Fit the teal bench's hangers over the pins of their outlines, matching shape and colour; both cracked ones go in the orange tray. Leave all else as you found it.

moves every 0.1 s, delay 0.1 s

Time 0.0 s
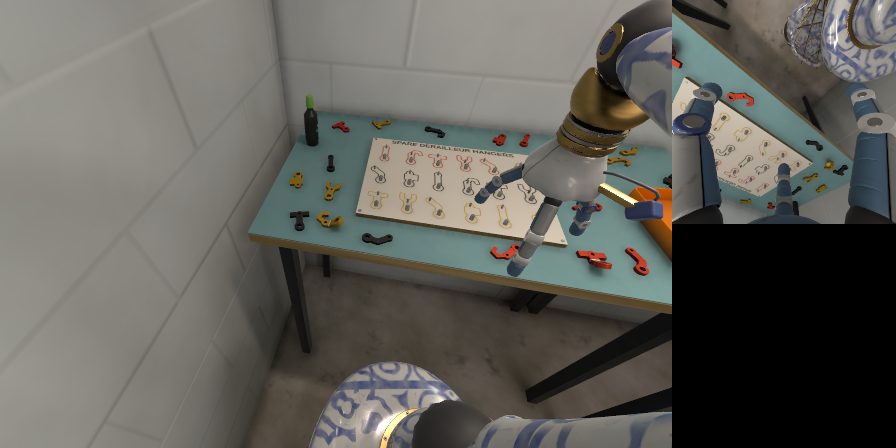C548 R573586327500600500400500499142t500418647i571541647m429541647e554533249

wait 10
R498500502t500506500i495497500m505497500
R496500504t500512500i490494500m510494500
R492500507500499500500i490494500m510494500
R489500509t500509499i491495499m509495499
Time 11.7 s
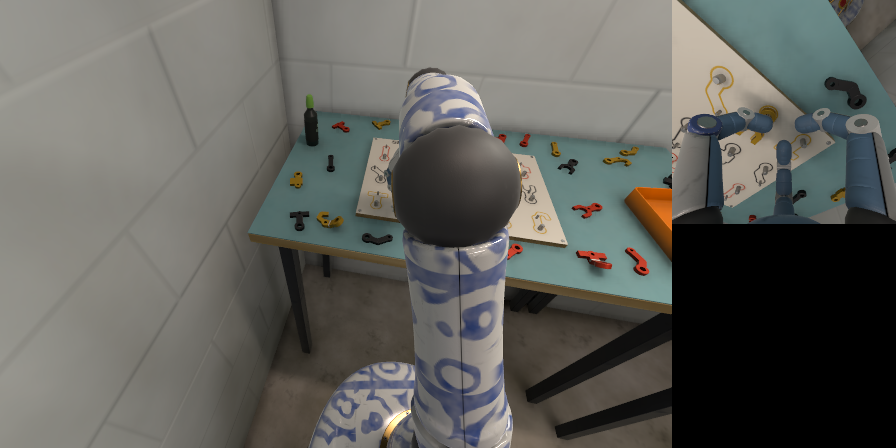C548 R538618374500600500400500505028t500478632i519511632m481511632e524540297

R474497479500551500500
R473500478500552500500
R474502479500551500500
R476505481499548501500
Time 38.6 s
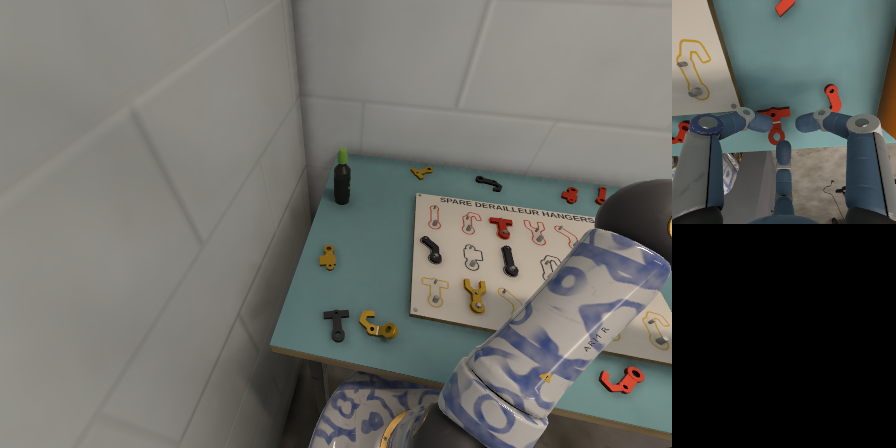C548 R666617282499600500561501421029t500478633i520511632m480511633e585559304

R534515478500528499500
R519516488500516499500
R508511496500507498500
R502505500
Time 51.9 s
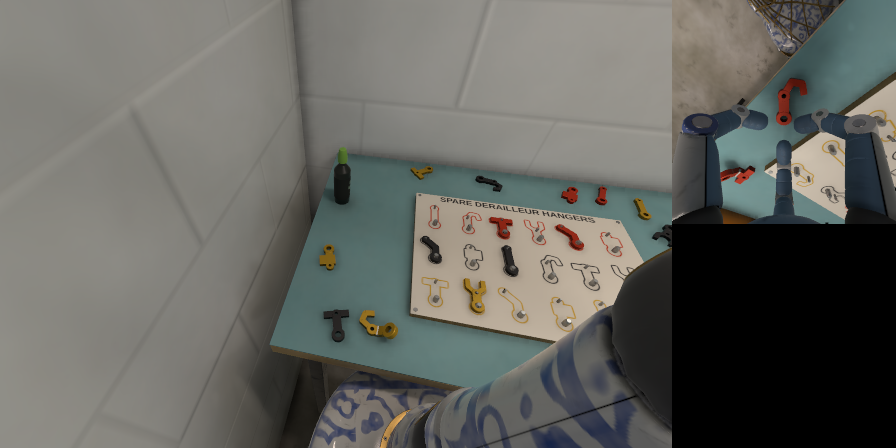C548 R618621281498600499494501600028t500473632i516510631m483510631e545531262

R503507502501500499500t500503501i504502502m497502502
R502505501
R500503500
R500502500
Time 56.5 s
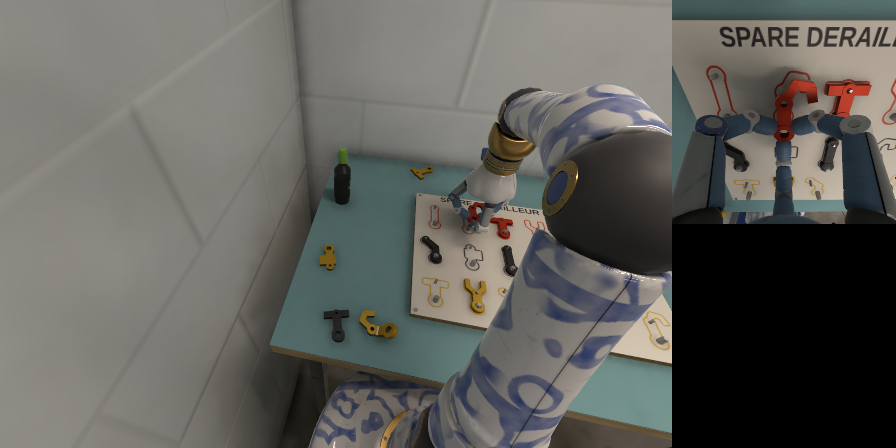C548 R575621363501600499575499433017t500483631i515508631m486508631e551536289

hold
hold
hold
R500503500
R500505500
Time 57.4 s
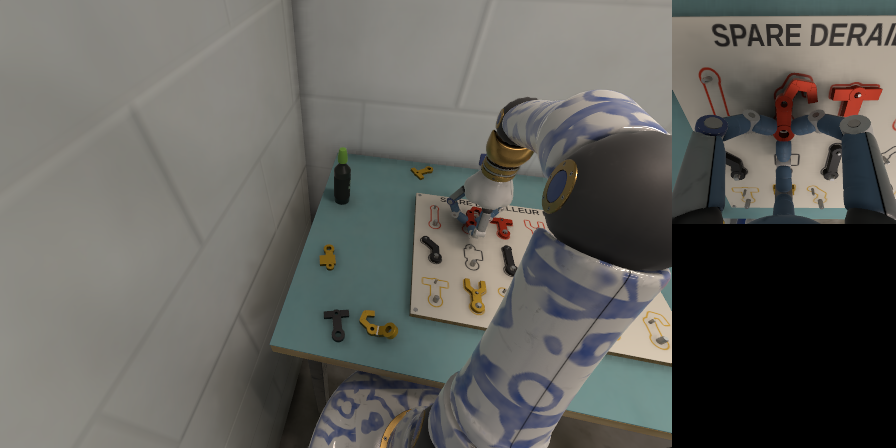C548 R576625363500600500575500433017t500483631i515508631m486508631e552537290

R500505500
hold
hold
Rt500507496i491493494m508495494
R500499500t500502499i497498498m503498498
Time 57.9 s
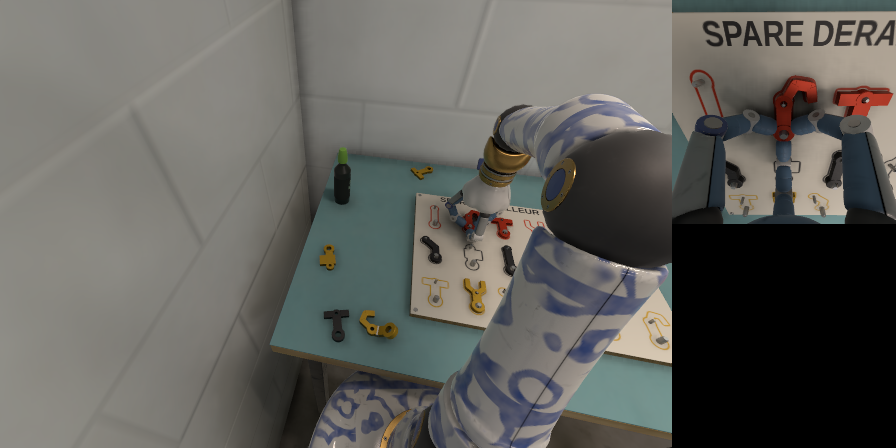C548 R575628363500600500575500433017t500483631i515508631m486508631e552537291

Rt500499500i501500500m499500500
R500497500t500498500i501501500m499501500
R500492500t500498500i501501500m498501500
R501486501500499500500t500498500i502501500m498501500
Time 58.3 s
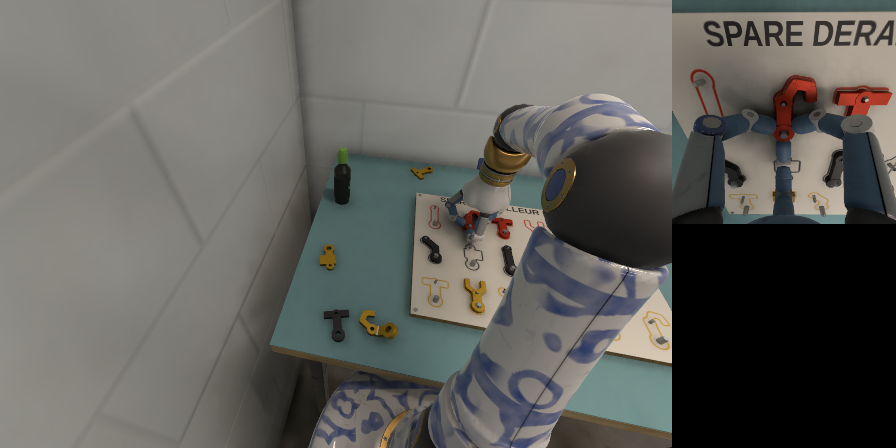C548 R575627363500600500575500433020t500481632i516509632m484508632e552537291

R502477506501492500500t500494500i505503500m495503500
R504471513501484501500t500489501i510506500m490506500
R506473524502473501500t500486505i514508506m486509506
R508480533504462501500t500485510i515509512m484510512
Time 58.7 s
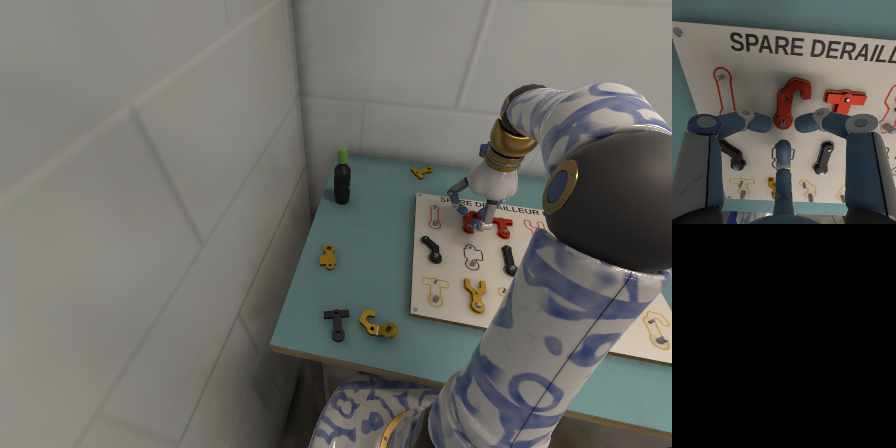C548 R576618365499600501581501442031t500475632i520511632m480511632e552537290

R509489538505456501500t500485513i514509514m485509514
R511494540506454500500i510506509
R511498540507454500500
R510500540507453499500
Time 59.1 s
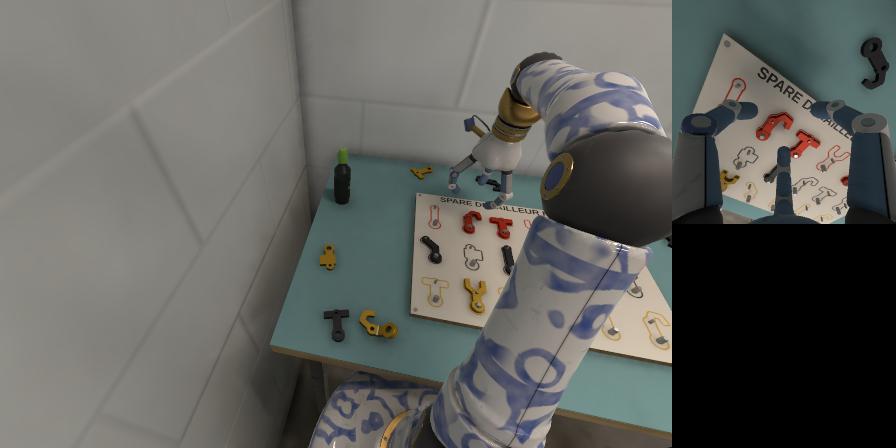C548 R580612380496600505600504498071t500457645i538522646m462522645e559542300

R510501540508454498500e523526527
R510503540508454497500t500498500
R510506536508457497500
R508509533508461497500t500499500
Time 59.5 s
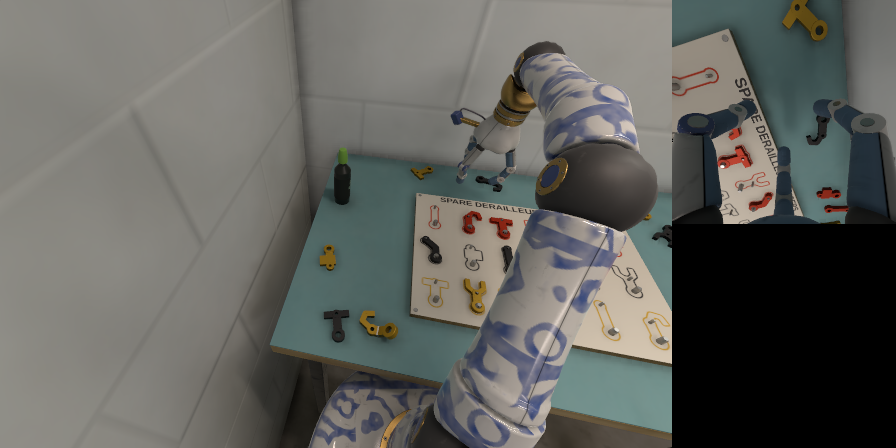C548 R584613397493599511580499560074t500456646i539523646m461523647e568554312

R506511524506472497500
R504512515504483498500
R501508507502493499500
R500504502
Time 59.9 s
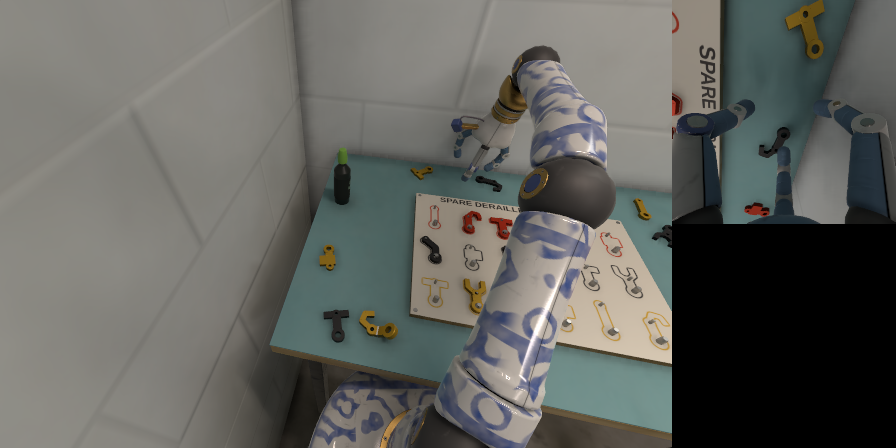C548 R587617408490598515547491588075t500455647i540523646m461523647e571564320

hold
hold
hold
R501505500
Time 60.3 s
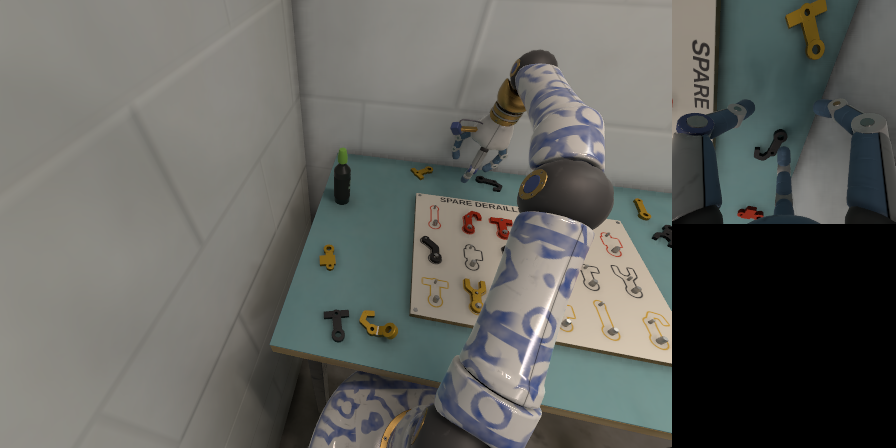C548 R587618408490598516546491588075t500455646i540523646m461523647e572565321

R501510500
R501513500
R501513500
R500510500
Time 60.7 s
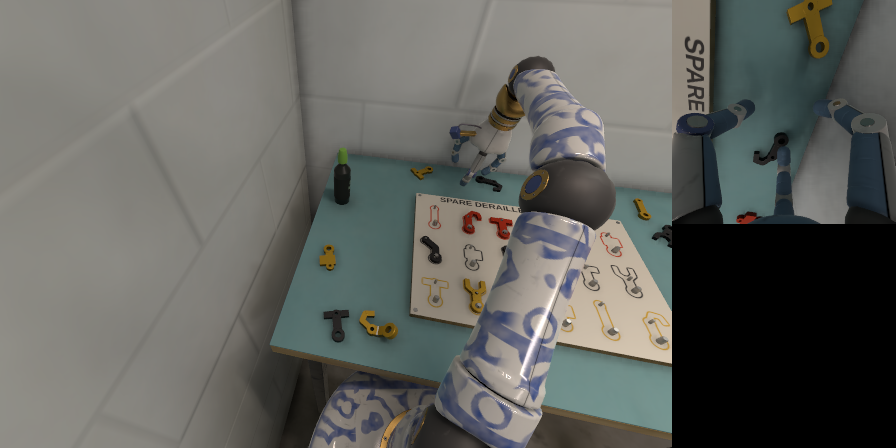C548 R587621408490598516546491588075t500455646i540523646m461523647e572565320

R500507500
R498503496
R496503492
R494502490500500501500
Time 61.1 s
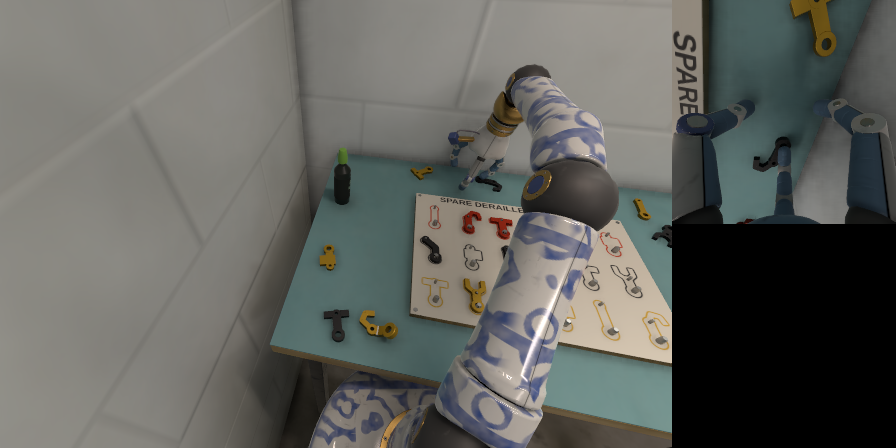C548 R587624408491598516546490588074t500455646i540523646m462524646e572564320

R493500488m498499500
R494500488
R494500488
R496500491
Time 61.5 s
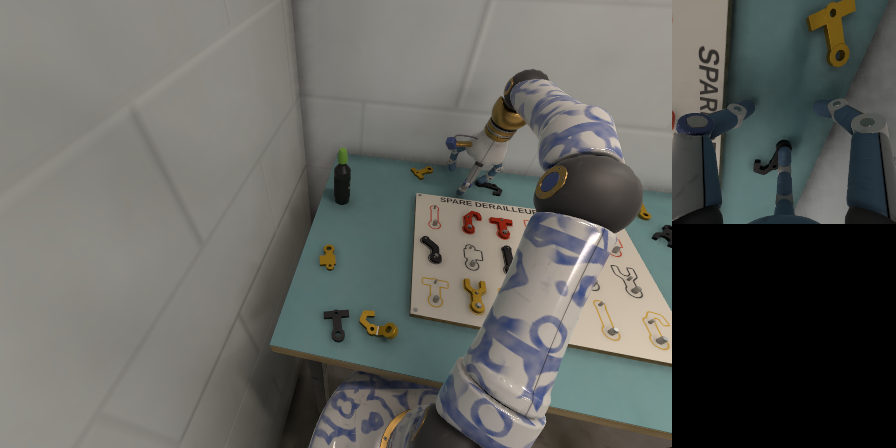C548 R585625403490598516546490588075t500455646i540523646m461523646e572558315

R497500494m499499501
R499496498
R500492499m500499501
R500493500
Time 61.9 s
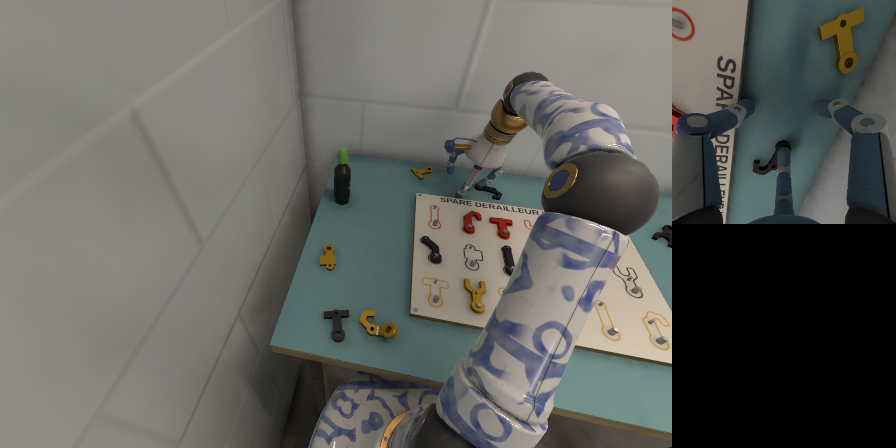C548 R583624401490598516546490588076t500455646i540523646m459523647e571556312

hold
Rm501500499
hold
Rt500503499i498499499m503499498
R500498500t500508493i493496492m507496492
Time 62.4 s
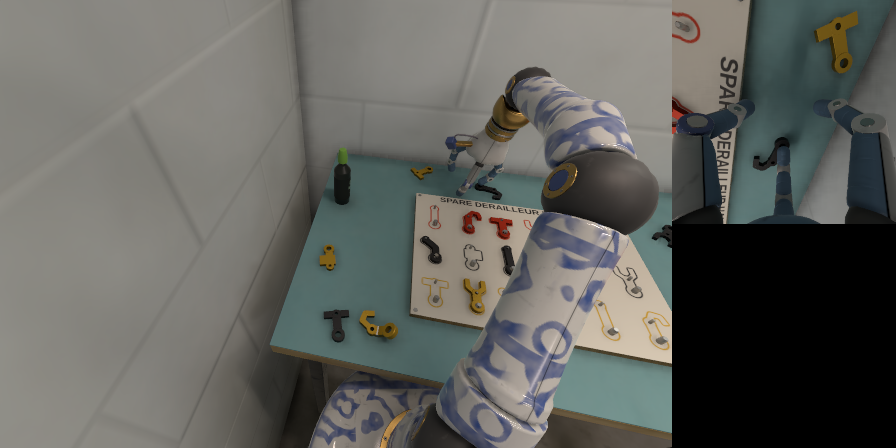C548 R583623401490598516546491588075t500455646i539523646m461522646e571556312

R501496500500499500500t500511489i490494488m511494486
R503495500499496499500t500512488i489494488m510494488
R505495501499492497500t500510492i490494493m509495493
R507496501498489496500i490495497m509495498
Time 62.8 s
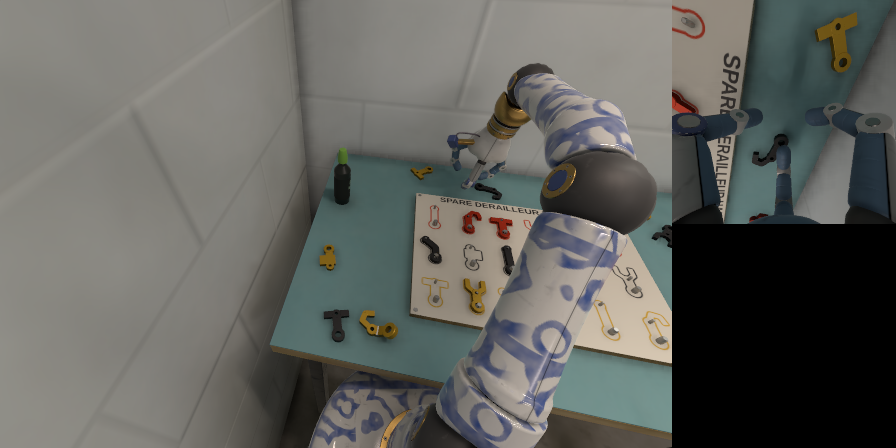C548 R584621401490598515542491590048t500468635i528516635m472516634e571556312

R509497501497486495500t500504499i493496499m505497500
R512499502496482495500t500503499m505497499
R513500502495480494500t500505500
R513501502495480495500t500496501i497498498m504498498
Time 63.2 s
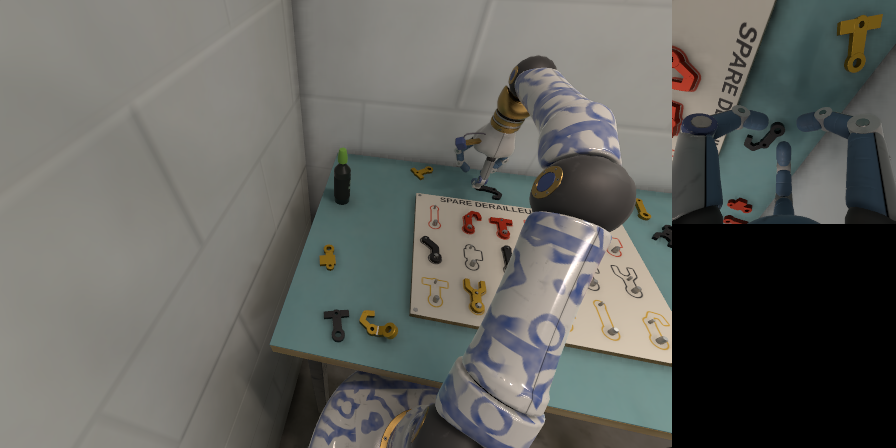C548 R588620401494599509521493598033t500473633i520512633m479512633e572560316

R512502501495482495500t500502498i492496496m508496496
R510504501496485496500t500501499i499499499m501500500
R508505501497488497500t500507497i496497498m504498498
R505506501498492498500t500503501i504502502m496502502
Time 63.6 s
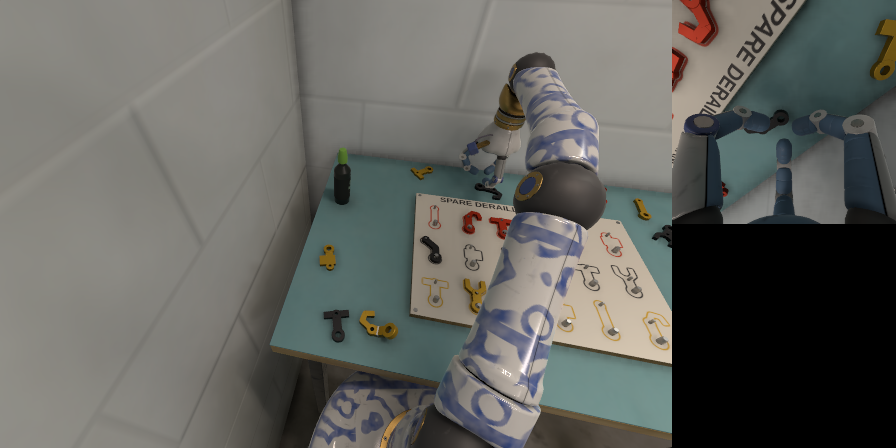C548 R593621401499600501496499600025t500475632i516509631m484509631e572567322

R503506501499496499500
R501505500
Rm498501501
hold
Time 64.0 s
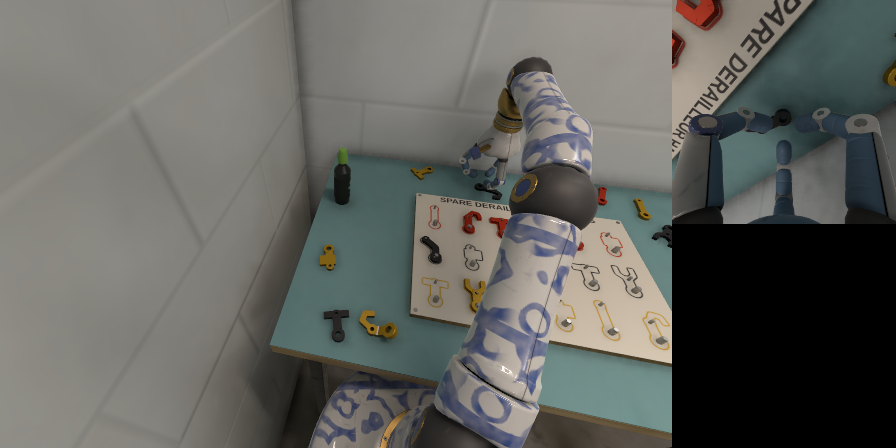C548 R594623402500600500490500600028t500477633i519511632m481511632e572569324

R499500500
hold
R500500500
hold
R501505500
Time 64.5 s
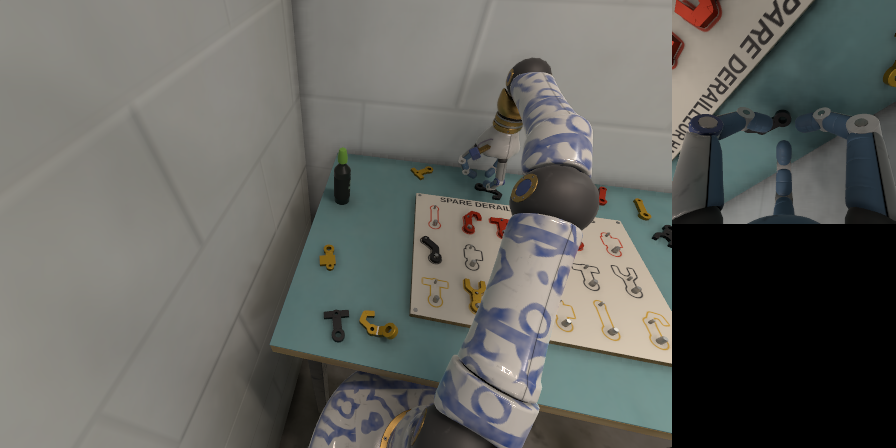C548 R594624402500600500491500600029t500477633i519511632m481511632e572569324

R502511500500501500500
R502514500
R501514500500501500500
R500512500
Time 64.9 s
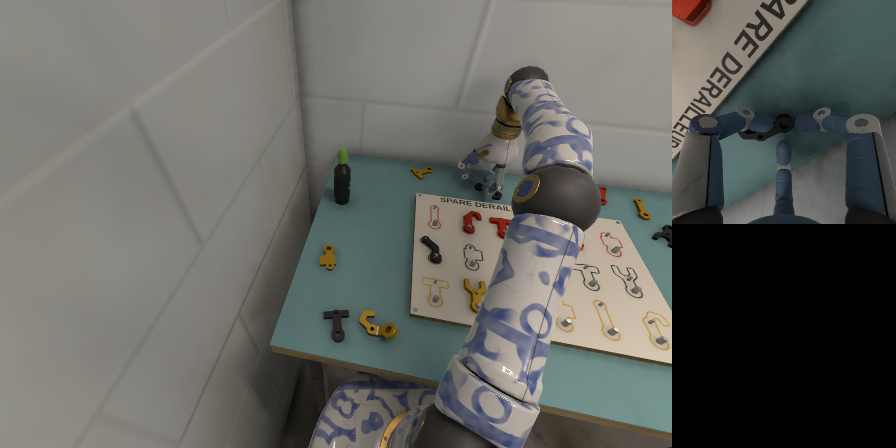C548 R595628402500600500492500600029t500477633i519511632m481511632e573569324

R500509500
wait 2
R500501500
hold
Rt500503500i498499500m502499500
Rt500505500i496498500m504498500
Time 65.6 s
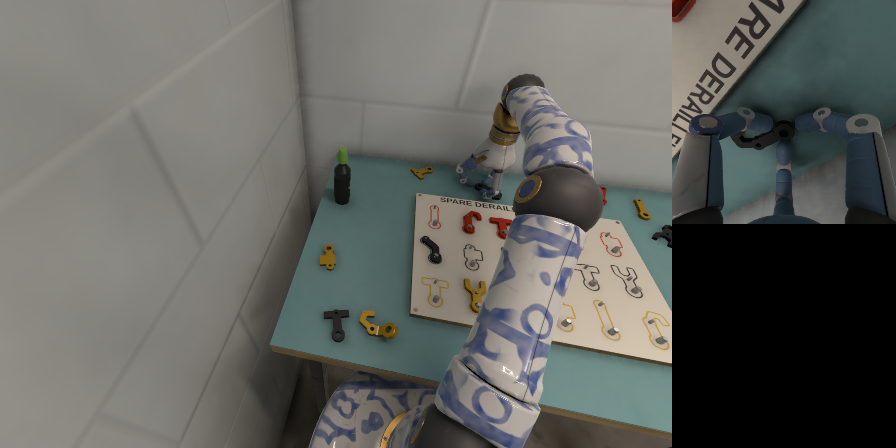C548 R595631402500600500492500600029t500478632i519511632m481511632e573569324

hold
Rt500504501i496498501m504498501
Rt500503501i496498501m504498501
Rt500500499i498499499m502499499
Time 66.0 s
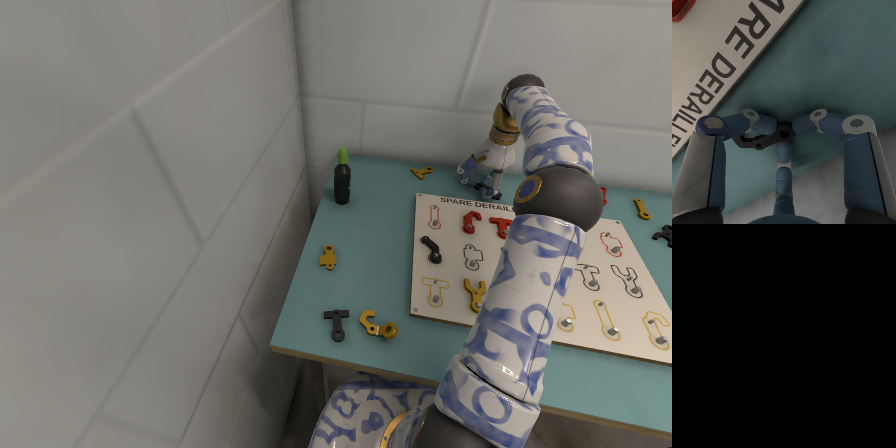C548 R595631402500600500492500600021t500482632i516509632m484510632e574569324

Rt500504496i493496494m507496494
Rt500508493i488493490m512493490
R500500500t500509494i487493490m513493490
R500493500i488493492m512493492
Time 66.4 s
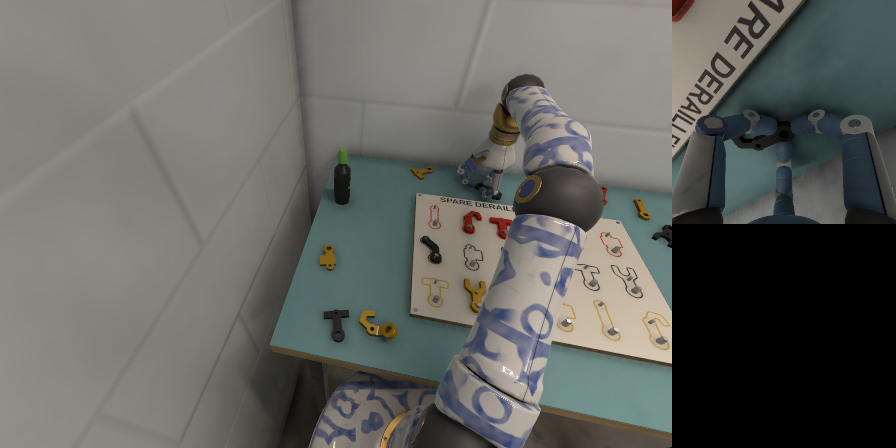C548 R595631402500600500492500600018t500483631i515508631m485509631e574569324

R500485498500499500500
R502475490500493500500
R504468480500486500500e505480481
R507471463500474500500e510467463
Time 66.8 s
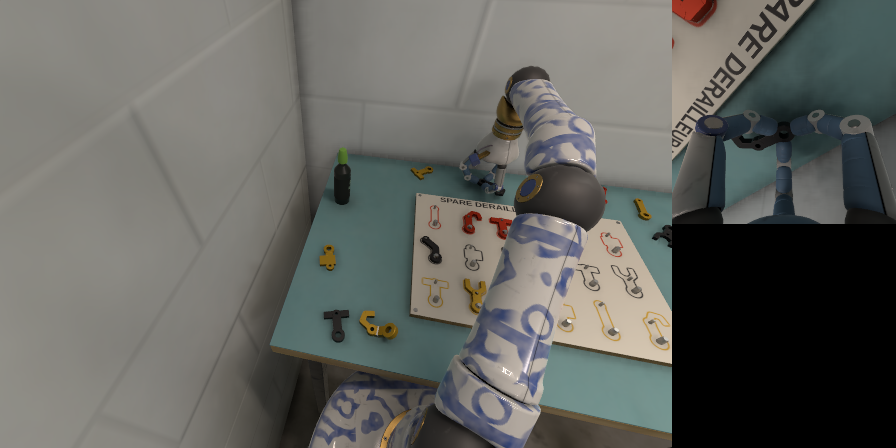C548 R595625400500600500488500599017t500483631i514508631m485509631e573567322

R509479449500462500500
R510488439500455500500
R510494436499453500500
R510498436499453500500
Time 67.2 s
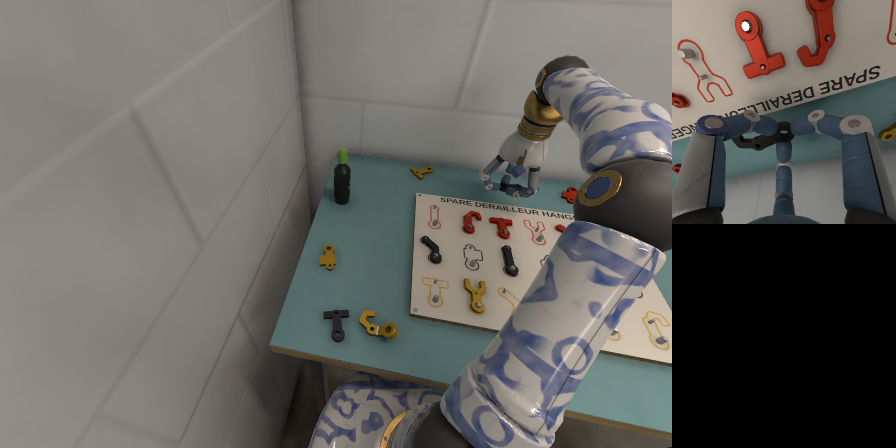C548 R598616381501600501443500582017t500483631i514508631m485509631e576552303

R510499436499453500500
R511500435499453500500
R511501436499453500500
R510504441499456501500
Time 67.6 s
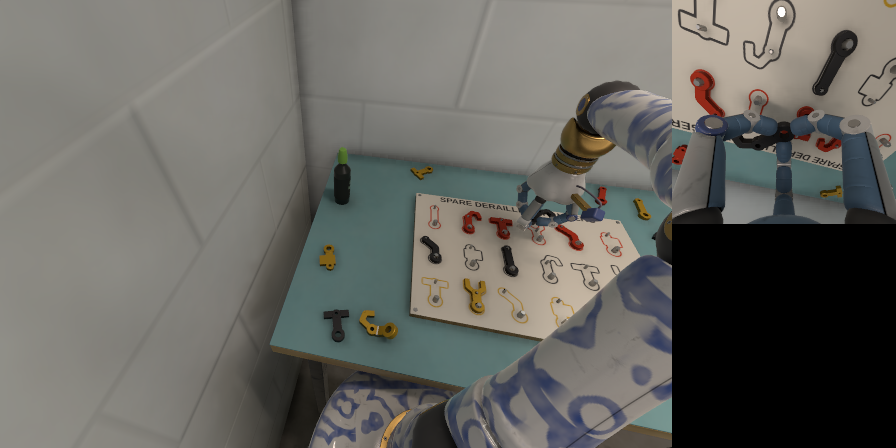C548 R603616354501600500404501528017t500483631i514508631m485509631e572540280

R509508448499461501500e480489471
R506511464499473500500e488494482
R504512479499485500500e495497491
R502510491499493500500
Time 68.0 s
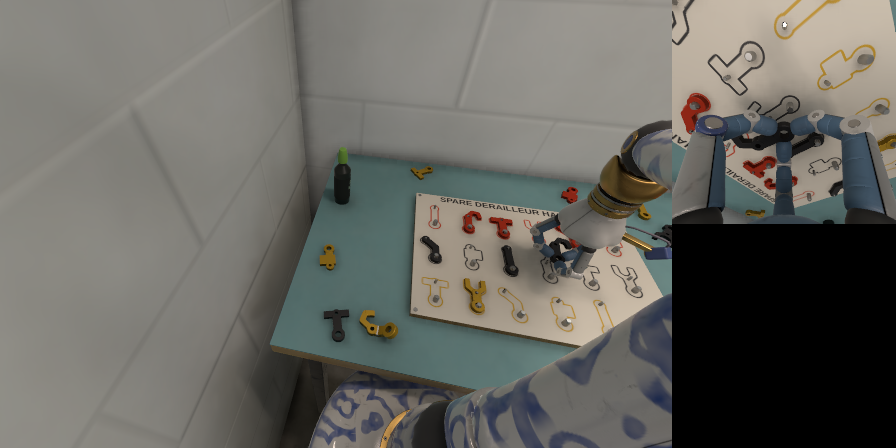C548 R606619334501600500403500475017t500483631i514508631m485509631e564535268

R500506497
R500503500
hold
hold
